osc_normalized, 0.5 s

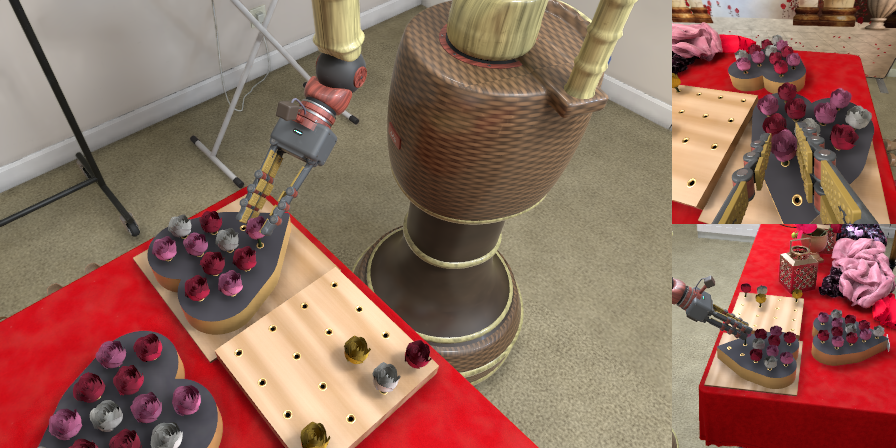R 513 183 111, 65 50 -57, 62 -79 1, 30. Camera 561 750 747, -19 -62 -76, -96 29 0

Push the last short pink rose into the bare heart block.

[0.000, 0.001, -0.142, 0.000, 0.000, 0.000, 0.59]
